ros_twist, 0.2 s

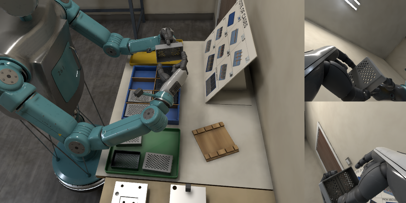R 597 -68 268, -22 98 0, 88 19 43, 52, tips 15 1 125, 15 93 125, 6 43 74. L 582 -13 269, 21 -98 -1, 0 1 -100, 38, tips 16 -10 124, 15 -81 125, 7 -45 63. Base. Camera 647 -716 826, -13 63 -76, 99 11 -8

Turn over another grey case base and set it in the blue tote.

right_twist: {linear: {x: 0.000, y: 0.000, z: 0.000}, angular: {x: 0.00, y: 0.00, z: 0.00}}
right_gripper: {position: 0.052}
right_thumb: {thumb_x: 0.000, thumb_y: 0.000, thumb_z: 0.000}
right_index: {index_x: 0.000, index_y: 0.000, index_z: 0.000}
right_middle: {middle_x: 0.000, middle_y: 0.000, middle_z: 0.000}
left_twist: {linear: {x: 0.004, y: -0.007, z: 0.002}, angular: {x: 0.00, y: 0.00, z: 0.00}}
left_gripper: {position: 0.023}
left_thumb: {thumb_x: 0.000, thumb_y: 0.000, thumb_z: 0.000}
left_index: {index_x: 0.000, index_y: 0.000, index_z: 0.000}
left_middle: {middle_x: 0.000, middle_y: 0.000, middle_z: 0.000}
cmd_vel: {linear: {x: 0.000, y: 0.000}, angular: {z: 0.00}}
